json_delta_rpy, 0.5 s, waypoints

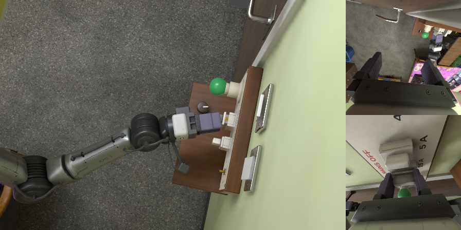R 622 -69 189, 94 34 1, 0 0 -100, 47. L 606 165 511, 0 0 -100, 0 -100 0, 94. Camera 570 -274 1393, -4 17 -99, 98 21 -1

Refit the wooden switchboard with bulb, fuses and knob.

{"right": {"position": {"x": 12.5, "y": 0.5, "z": 1.0}, "rotation": {"roll": 0.1, "pitch": -0.1, "yaw": 0.0}, "grip": 0.36}, "left": {"position": {"x": 0.5, "y": 0.0, "z": 0.4}}}
